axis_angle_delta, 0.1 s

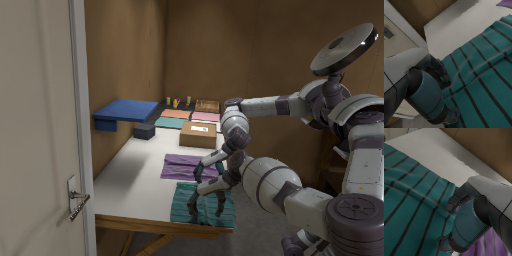R 570 -21 875, -2 0 -100, 100 -1 -2, 64, tips 21 17 153, 30 98 155, 6 103 155. L 577 207 874, -2 0 -100, -100 0 2, 65, tips 22 -18 153, 30 -103 155, 6 -103 154. Base. Camera 620 1102 1509, 4 -95 -32, -100 -7 7

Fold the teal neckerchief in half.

right position: 0.7 0.0 0.0; rotation: 0.03 -1.00 -0.04 0.9; gripper: 5.9; thumb: 0.0 0.2 0.0; index: 0.0 -0.2 0.0; middle: 0.0 -0.5 0.0
left position: 0.5 0.0 0.1; rotation: 0.00 -0.73 0.68 0.7; gripper: 6.0; thumb: 0.0 -0.2 0.0; index: 0.0 0.5 0.0; middle: 0.0 0.5 0.0
base: 0.0 0.0 0.0
